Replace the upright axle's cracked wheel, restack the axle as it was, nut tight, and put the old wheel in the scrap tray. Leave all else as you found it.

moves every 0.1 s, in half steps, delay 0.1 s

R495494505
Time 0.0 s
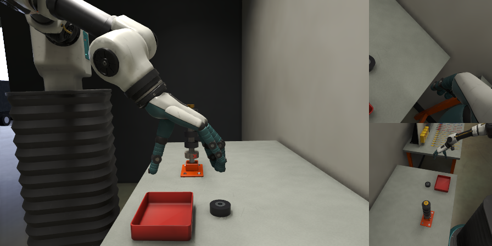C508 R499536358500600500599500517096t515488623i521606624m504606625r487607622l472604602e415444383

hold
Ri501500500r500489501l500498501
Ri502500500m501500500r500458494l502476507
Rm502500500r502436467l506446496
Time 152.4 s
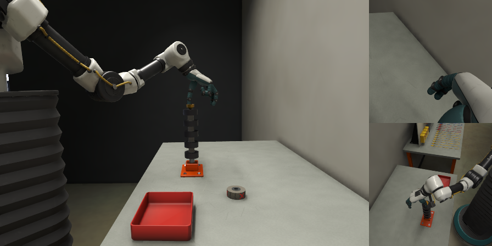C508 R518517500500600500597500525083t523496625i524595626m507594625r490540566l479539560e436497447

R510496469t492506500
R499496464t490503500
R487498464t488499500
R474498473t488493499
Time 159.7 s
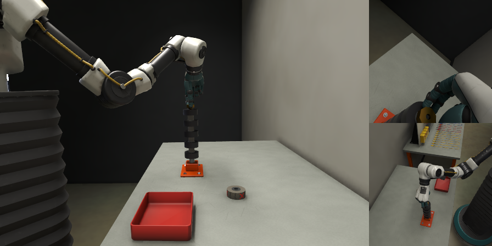C508 R505517493500600500508500600022t514528624i523565625m507565625r490543556l478542551e447502427

R496492501498600500500m498481491
R496492501498600500500
R496492501498600498500
R498492500498600498500
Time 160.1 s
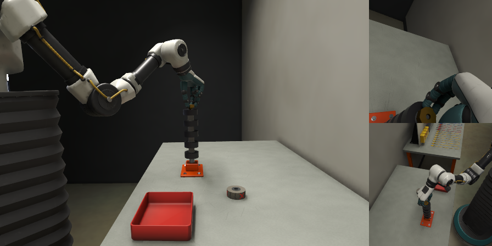C508 R505517493499600501568500574021t514529624i524566625m505565625r490543556l478542551e434508434

R498492498498600498500
R498492498498600500500
R498492498498600500500
R498492498498600500500
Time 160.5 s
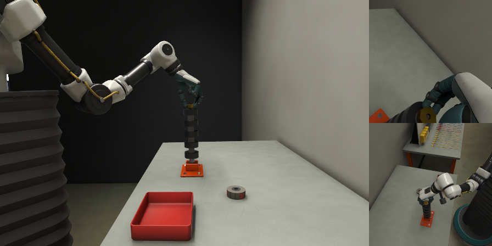C508 R505517493499600501599500515021t512529624i524565625m505565625r490543556l478542551e425505445

R497492496498602498500
R497492496498598498500t514539482m500480491
R497492495498568498500
R495492495498532500500t521538482i496482493m500478490
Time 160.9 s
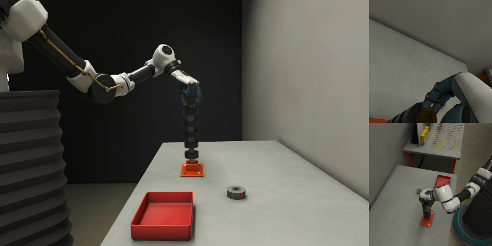C508 R505517494500600501587500452019t503530623i524562624m505566625r490543556l478542551e427496454

hold
Rt523539481i496481492m501481491
hold
Rt514523493i497489496m501490496
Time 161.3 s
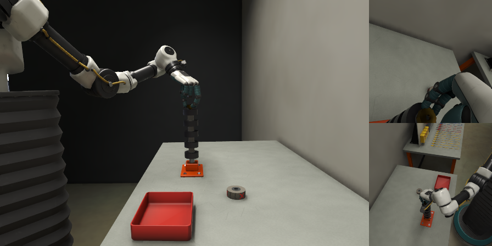C508 R505517493501600500580499440017t504531623i525562625m504563625r490543556l478542551e428494455

Rt500502500i498499500m501500500
Rt499498500i499502500m500503500
Rt499496500i499504500m500505500
R496494499t503490500i500509500m500510500r500499502l500499501
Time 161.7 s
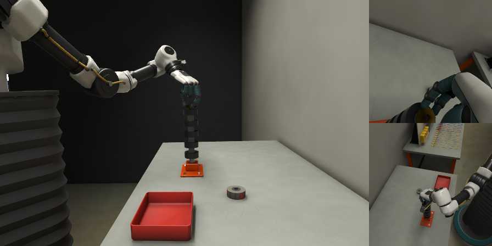C508 R505517493501600500580499440020t503529623i526564625m504564625r490543556l478542551e429493455

Rt508484501i500515500m501515500r500499504l500498504
Rt509489501i498512500m501509500l501497504
Rt508495501i498505500m502504500r500499506l501499505
Rt505501500i498499500
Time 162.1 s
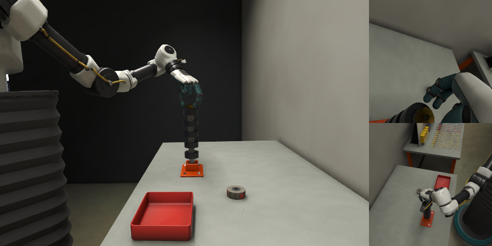C508 R505516493500600500580500440047t510515624i526578625m505578625r490542559l478540554e429493456

Rt503501500r500500504l500500503
Rr500500502
Rr500500502l500500502
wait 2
Rr500499501
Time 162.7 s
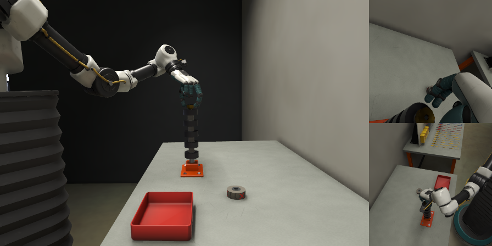C508 R505517493500600500580500440047t515516624i524577625m506577625r490541565l478539559e429493456

hold
R498500500
hold
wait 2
R496478501500496500500
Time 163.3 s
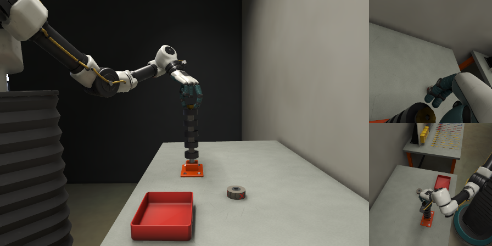C508 R505517493500600500580500440047t515516624i524577625m506577625r490540566l478540559e429493456

R498458498500492500500t500494500i500507500m500507500
R500444490502486500500t500487500i500514500m500513500
R505446474502484500500m500512500
R512466447500482500500i500507500
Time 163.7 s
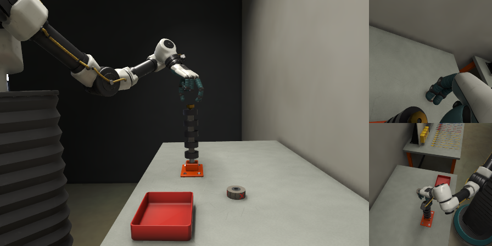C508 R505510492500600501584500445064t515508624i524587625m506586625r490540566l478540559e430493456

R519488423500480500500
R527514405498480500500
R533534399500482500500
R535560409500488500500
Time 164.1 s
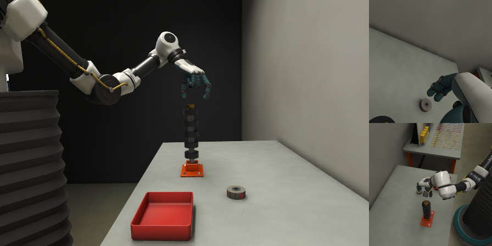C508 R510509477500600500590500457073t515503624i524591625m506590625r490540566l478540559e433500447

R533578424500492500500
R533590434
R534592438500498498500
R536592436
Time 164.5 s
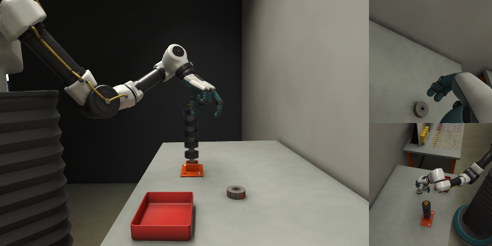C508 R518525462499600500592501461073t515503624i524591625m506590625r490540566l478540559e436509430

R538590435
R543588432
R545584432
R547580429500498500500
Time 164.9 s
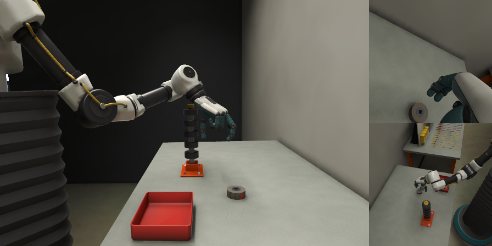C508 R527544449500600500592500462073t515503624i524591625m506590625r490540566l478540559e437513416

R547578431
R542580436
R534578448
R520564469
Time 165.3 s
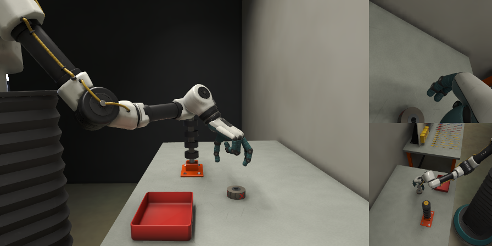C508 R536561436499600500593501462073t515503624i524591625m506590625r490540566l478540559e442512407

R507546486
R500524498
hold
hold
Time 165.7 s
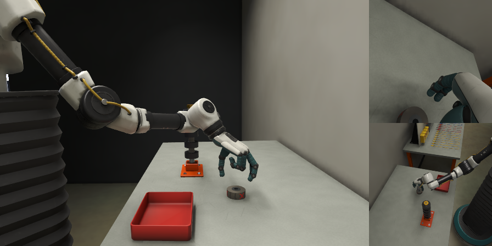C508 R538569433499600500593501462073t515503624i524591625m506590625r490540566l478540559e443511407

hold
hold
R496510501
R496524499
R496538499
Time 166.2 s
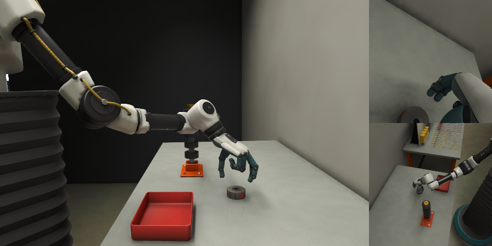C508 R538571433500600500593501462073t515503624i524591625m506590625r490540566l478540559e443511407

R496544501
R496542501
R498532500
R498516498
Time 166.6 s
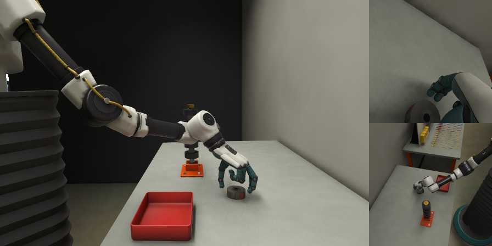C508 R538580433499600500593501462073t515503624i524591625m506590625r490540566l478540559e443511410

R498502500
hold
Rt500508500i500494500m500494500
Rt500514500i500488500m500488500
Ri500488500m500488500
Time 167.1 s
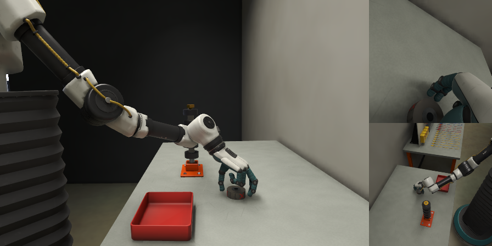C508 R538581433500600500593500462071t515504624i524590625m506589625r490540566l478540559e443510411

Rt500504500i500499500m500499500
Rt501507500i500499500m500499499r500501498l501500499
Rt501513499i499497500m500497499r500500497l501500497
Rt501514499i499494500m500494499
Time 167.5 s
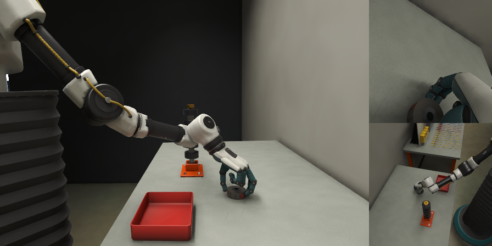C508 R538581433500600500593500462054t515514624i524582625m506582625r490540565l479540559e443510411

Rt500514498i499491499m500491498r500500497
Rm500491499r500500497l500500498
Rl500500498
Rr500500497l500501498
Rl501501498
hold
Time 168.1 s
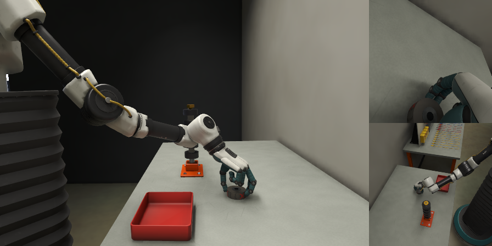C508 R538581433500600500593500462052t515514624i524581625m506581625r490540560l479540554e443510411

Rr500501498l500501498
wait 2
R498478500r499501498l500501499
R498456498
R495430497
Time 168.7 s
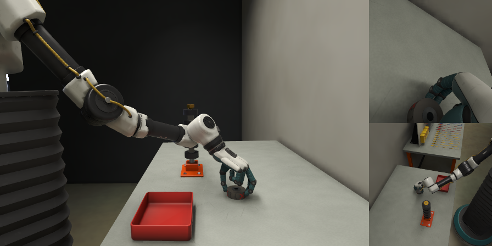C508 R538581433499600500593501462052t515514624i524581625m506581625r490541557l478542552e443510411

R488418492r500502499
R470424484
R449442472500500500500
R426466458
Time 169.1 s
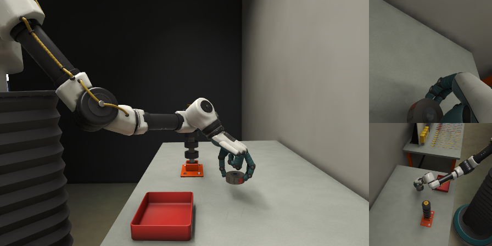C508 R536567431500600500593500462052t515514624i524581625m506581625r490543556l478542551e441513403

R410484447
R400494439
R398496439
R397498437
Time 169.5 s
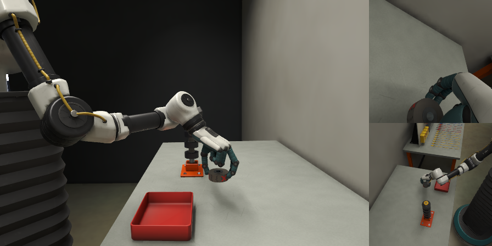C508 R520563422501600500593500462052t515514624i524581625m506581625r490543556l478542551e430518384

R398498439
R398498439
R400500441
R412508449
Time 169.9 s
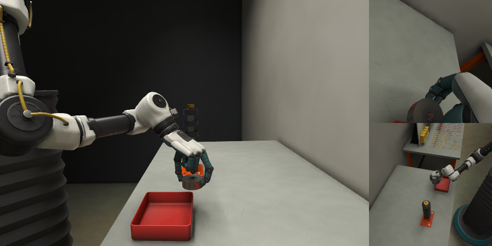C508 R501563409501600500593500462052t515514624i524581625m506581625r490543556l478542551e418515363

R428518459
R452542475
R473562487
R489568496
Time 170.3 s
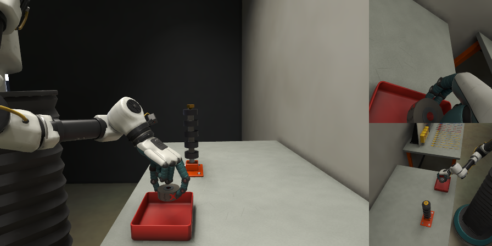C508 R486567400500600501593500462052t514514624i524581625m506581625r490543556l478542551e408511351

R498556500
R500540502
R500526502t501511499i500495500m500495499
R498512502t500504500i500498500m500498500
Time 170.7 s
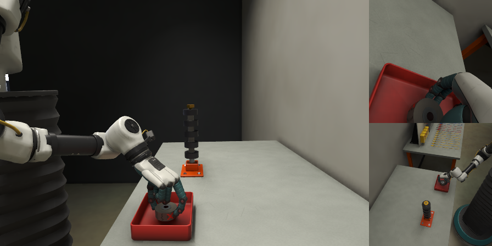C508 R485579400500600500593500462052t514514624i524581625m506581625r490543556l478542551e403514356

R498502502t500499500i500501500m500501500
Rt500497500i500503500m500503500
Rt500495500i500505500m500505500
Rt500492500i500508500m500507500r500498504l500498503
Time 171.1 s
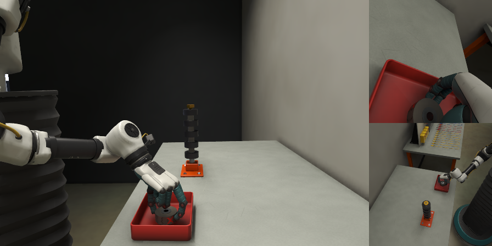C508 R485580400500600500593500462055t514512624i524582625m506583625r490543556l478542551e402515356

Ri500505500m500505500l500499503
Rt501496500i500502500m500502500r500498507l500499504
Rr500500504l501497504
Rr500500504l501498504
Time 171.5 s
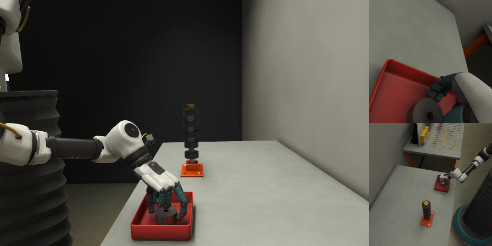C508 R485580400500600500593500462069t515505624i524589625m506589625r490541560l478541554e402515356

Rr500500502
Rr500500502l500500502
Rr500500502
Rl500500501
Rr500499501
hold
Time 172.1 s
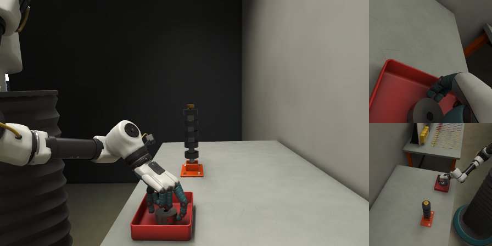C508 R485580400500600500593500462069t515505624i524589625m506589625r490540566l478539559e402515356

R503498504
R503500505
hold
hold
hold
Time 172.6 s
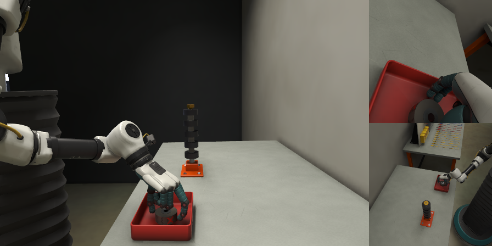C508 R485581400500600500593500462069t515505624i524589625m506589625r490540566l478539559e403515357

R498482500
R498464500
R500438502
R500418502
R495402503
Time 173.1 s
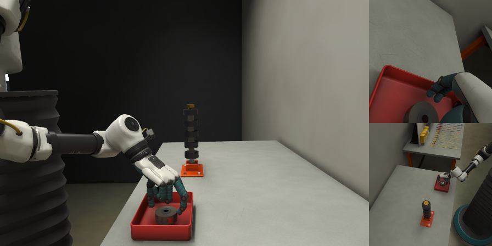C508 R485575400500600501593500462069t515505624i524589625m506589625r490540566l478539559e404513354

R489396504
R478402504
R472414504
R473434506
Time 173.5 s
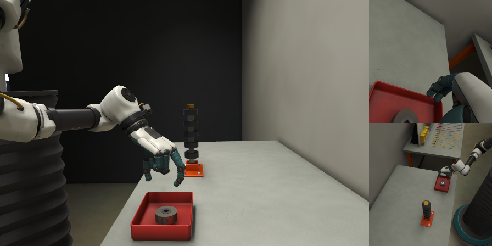C508 R484558400500600501593500462069t515505624i524589625m506589625r490540566l478539559e412504343

R478456504
R489478504
hold
hold
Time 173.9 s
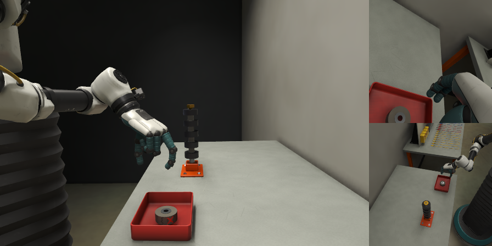C508 R479546400500600500593500462069t515505624i524589625m506589625r490540566l478539559e418496338

hold
hold
hold
R499498506
hold
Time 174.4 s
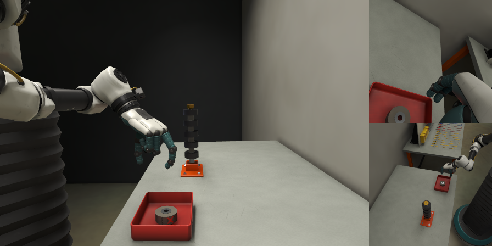C508 R479546400500600500593500462069t515505624i524589625m506589625r490540566l478539559e418496338

hold
hold
hold
hold
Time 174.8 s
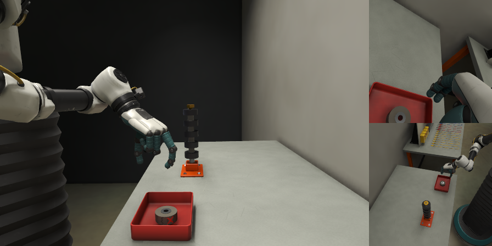C508 R479546400500600500593500462069t515505624i524589625m506589625r490540566l478539559e417497338

hold
hold
hold
hold
